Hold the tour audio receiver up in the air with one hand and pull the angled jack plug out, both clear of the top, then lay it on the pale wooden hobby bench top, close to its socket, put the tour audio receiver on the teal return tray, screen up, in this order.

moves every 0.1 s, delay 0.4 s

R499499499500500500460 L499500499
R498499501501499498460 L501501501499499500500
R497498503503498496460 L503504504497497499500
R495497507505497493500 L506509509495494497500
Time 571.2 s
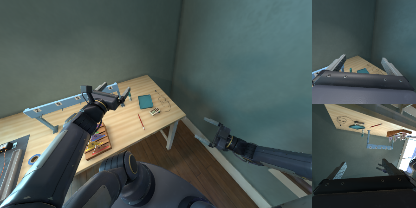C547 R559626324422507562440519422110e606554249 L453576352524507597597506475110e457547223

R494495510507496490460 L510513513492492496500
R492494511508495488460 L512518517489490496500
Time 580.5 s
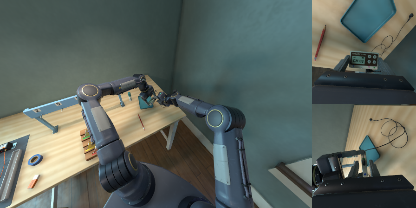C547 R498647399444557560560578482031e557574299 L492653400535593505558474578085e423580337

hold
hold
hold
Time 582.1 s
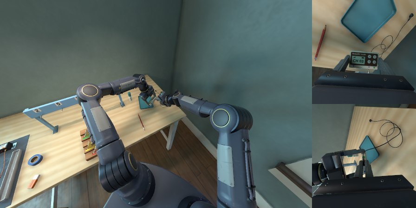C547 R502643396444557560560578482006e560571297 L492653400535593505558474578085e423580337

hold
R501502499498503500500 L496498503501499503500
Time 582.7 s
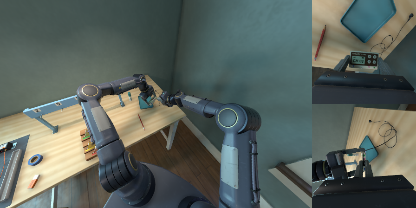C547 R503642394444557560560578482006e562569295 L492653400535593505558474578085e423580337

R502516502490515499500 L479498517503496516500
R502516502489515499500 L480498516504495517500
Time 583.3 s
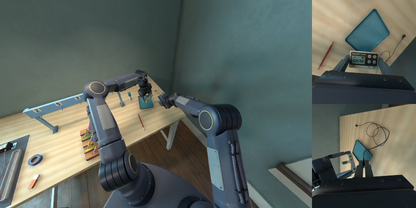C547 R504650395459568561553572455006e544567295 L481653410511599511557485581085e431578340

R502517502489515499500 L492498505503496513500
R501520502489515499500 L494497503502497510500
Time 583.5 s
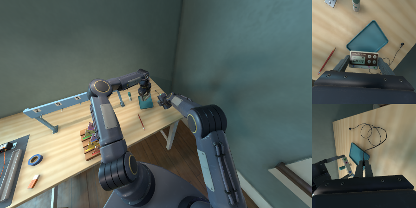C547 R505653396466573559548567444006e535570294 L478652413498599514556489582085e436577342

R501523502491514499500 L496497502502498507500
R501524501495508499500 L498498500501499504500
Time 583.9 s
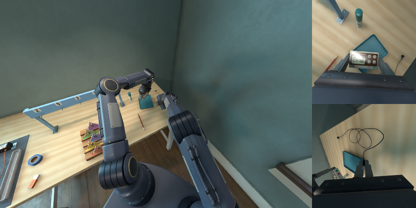C547 R506660398478582553535558426006e521580295 L473652417478596518553497585085e444576344

R501512499
R501505499
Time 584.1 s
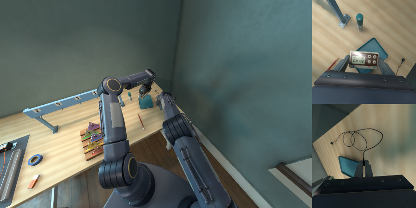C547 R506666399486587547525549417006e517587297 L472652418470594518551499586085e446576344

hold
hold
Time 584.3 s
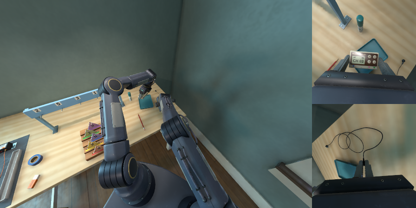C547 R506670399488588546524548415006e517591298 L471652418469593519550500586085e447576345

hold
R500499498500500500526
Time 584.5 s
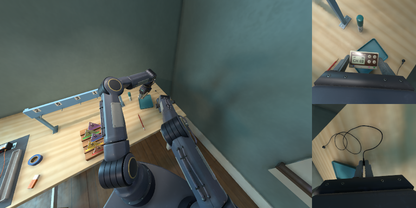C547 R506675399488588546523548415006e517593299 L471652418469593518550500586085e447576345

hold
hold
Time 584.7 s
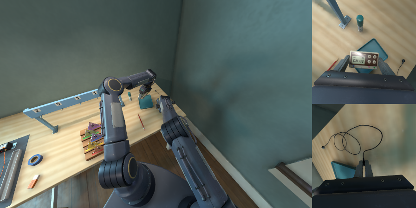C547 R506675399488588546523548415006e517593299 L471652418469593518550500586085e447576345

hold
hold
hold
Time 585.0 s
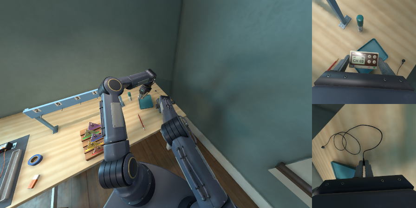C547 R506675399488588546523548415006e517593299 L471652418469593518550500586085e447576345

R501495497
R502488493
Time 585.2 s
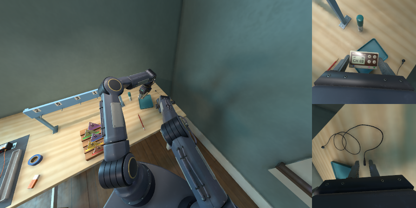C547 R506675399488588546523548415032e517593299 L471652418469593518550500586085e447576345

R504478486e495478489 L501502500
R506469478499500500500 L502509502
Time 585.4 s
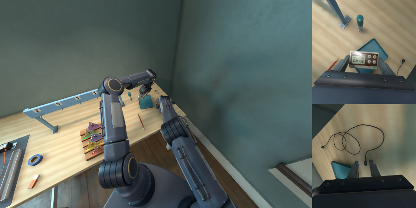C547 R506675399488588546523548415032e517593299 L471652418469593518550500586085e447576345

R509465469498500499500 L504519505
R512467460496500499500 L507527508
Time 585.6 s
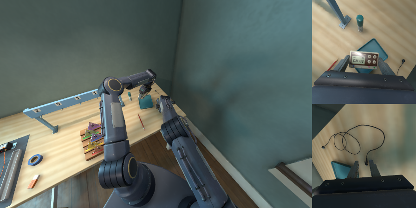C547 R506674398488588546523548415032e517592299 L471652418469593518550500586085e447576344

R513472455494500499500 L507532509
R513477455494500498500 L506533507
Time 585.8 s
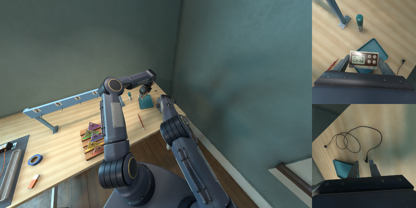C547 R507669395488588546523548415032e516587297 L472653419469593518550500586085e447577345

R511483461495500498500 L504529504
R508486469495500498500 L502524501
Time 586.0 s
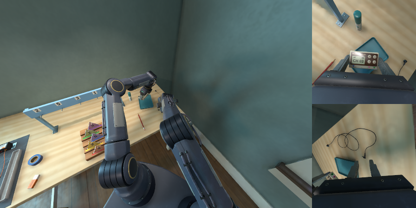C547 R509661388488589544523546414032e515578292 L473658420469593518550500586085e448580346

R506492480 L500518499
R503497491 L500512499
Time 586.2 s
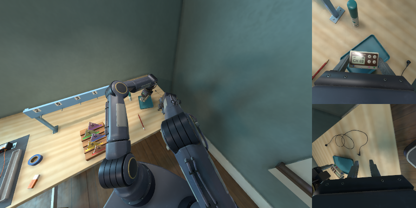C547 R511656378488591541524542413032e515568285 L474665422469593518550500586085e450585349

L500506499
hold
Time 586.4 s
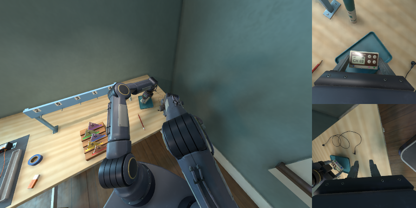C547 R514652370490592538524539411032e515562280 L475672423469593518550500586085e452589351

L500500498
hold
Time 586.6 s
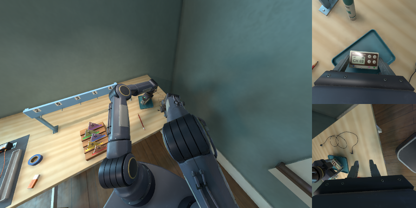C547 R514651367490593536524537411032e515559277 L475675423469593518550500586085e452591352

hold
hold
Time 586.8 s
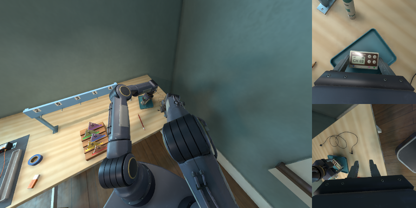C547 R514651367490593536524537410032e515559277 L474677424469593518550500586085e452592352

L501500499500500500515
hold
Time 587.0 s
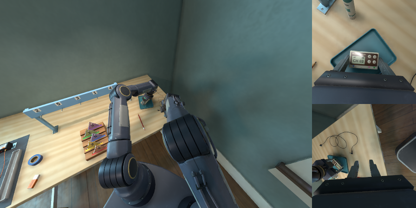C547 R514651367491593536525537410032e515559277 L474677423469593518550500586085e452592352

hold
hold
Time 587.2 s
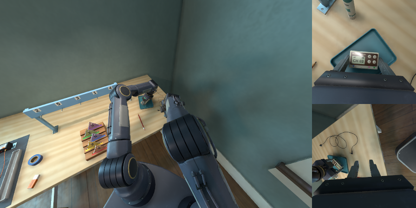C547 R514651367491593536524537410032e515559277 L474677423469593518550500586085e452592352

L500499498
hold
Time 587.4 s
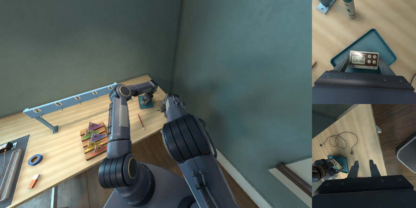C547 R514651367491593536524537410032e515559277 L474677424469593518550500586085e452592352

L501494498
L505486497
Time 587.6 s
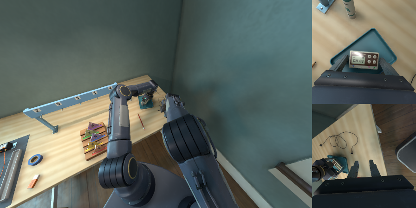C547 R514651367491593536524537410032e515559277 L475677424469593518550500586098e452593352

L509476494
L511466492
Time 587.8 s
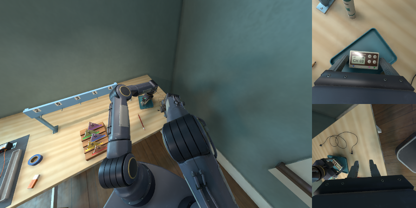C547 R514651367491593536524537410032e515559277 L475677423469593518550500586100e452593352

L513461492e501484494
L514460492
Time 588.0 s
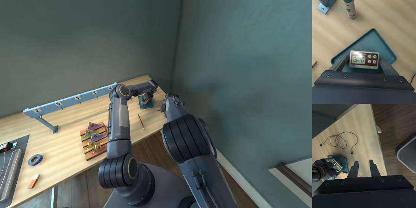C547 R514651367491593536524537410032e515559277 L475676423469593518550500586100e452592352

L512465492
L509472493
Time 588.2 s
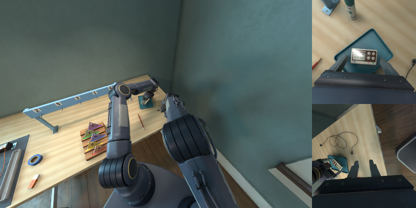C547 R514651367491593536524537410032e515559277 L477670422469593518551500586100e452589351

L506483495
L503492498
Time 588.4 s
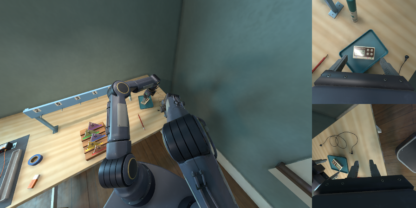C547 R514651367491593536524537410032e515559277 L480661420469593519550500586100e452585350

hold
hold
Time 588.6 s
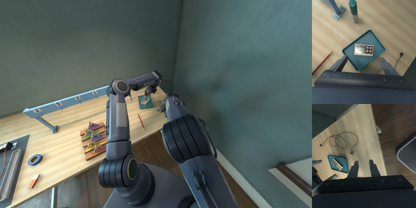C547 R514651367491593536524537410032e515559277 L482654419469593519551500586100e453581348

hold
L500499498
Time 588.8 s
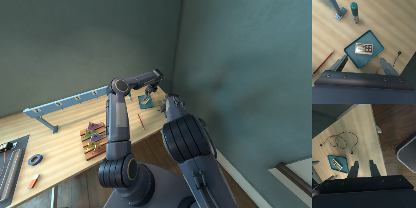C547 R514651367491593536524537410032e515559277 L483652418469593518550500586100e454579348

hold
hold
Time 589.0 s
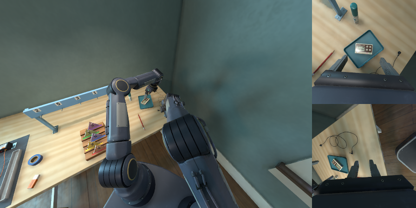C547 R514651367491593536524537410032e515559277 L483651418469593518551500586100e454579347

hold
hold
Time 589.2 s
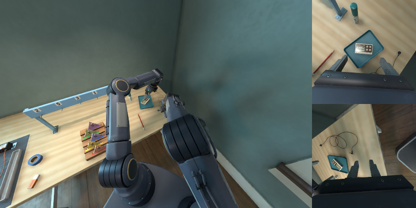C547 R514651367491593536524537410032e515559277 L483651418469593518550500586100e454579347

hold
hold
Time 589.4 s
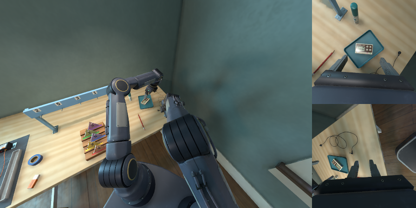C547 R514651367491593536524537410032e515559277 L483651418469593518550500586100e454579347

hold
hold
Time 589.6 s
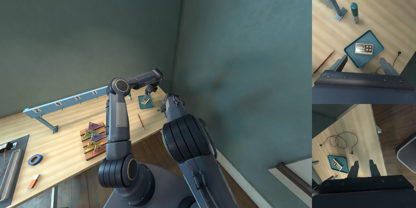C547 R514651367491593536524537410032e515559277 L483651418469593518550500586100e454579347

hold
hold
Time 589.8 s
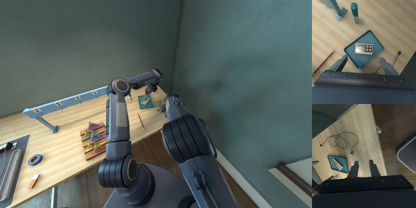C547 R514651367491593536524537410032e515559277 L483651418469593518550500586100e454579347

hold
hold
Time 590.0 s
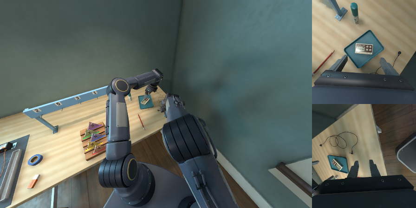C547 R514651367491593536524537410032e515559277 L483651418469593518550500586100e454579347

done
